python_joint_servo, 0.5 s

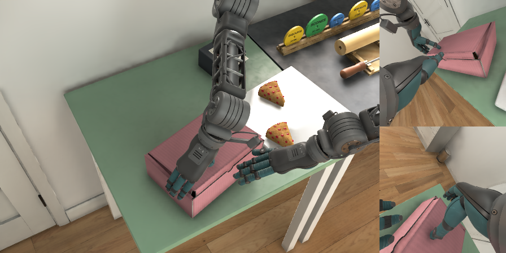R joints 33 14 -30 67 -1 -75 35, 637 -254 126, -18 -19 -97, 95 -28 -13, 96, tips 16 -10 123, 21 105 124, 4 106 125, -13 107 122. L joints 61 17 -99 72 65 -23 2, 537 -72 106, 6 -9 -99, -47 88 -11, 29, tips 55 -104 74, 28 -143 98, 4 -153 102, -18 -145 97. Torso joints 549. Base. Camera 1126 -41 1009, -56 -26 -79, -41 91 -1
right.servo_j([0.571, 0.246, -0.515, 1.177, -0.017, -1.302, 0.608])
right.gripper.move(0.096)
right.move_thumb(0.016, -0.010, 0.123)
right.move_index(0.021, 0.105, 0.124)
right.move_middle(0.004, 0.106, 0.125)
right.move_ring(-0.013, 0.107, 0.122)
left.servo_j([1.063, 0.289, -1.727, 1.250, 1.142, -0.399, 0.026])
left.gripper.move(0.029)
left.move_thumb(0.055, -0.104, 0.074)
left.move_index(0.028, -0.143, 0.098)
left.move_middle(0.004, -0.153, 0.102)
left.move_ring(-0.018, -0.145, 0.097)
torso.move(0.549)
base.move(0.000, 0.000, 0.000)

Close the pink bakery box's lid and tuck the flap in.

right.servo_j([0.606, 0.205, -0.580, 1.048, -0.072, -1.246, 0.578])
right.move_thumb(0.017, -0.009, 0.123)
left.servo_j([1.085, 0.325, -1.723, 1.281, 1.186, -0.410, -0.009])
left.gripper.move(0.028)
left.move_index(0.027, -0.144, 0.096)
left.move_middle(0.004, -0.154, 0.101)
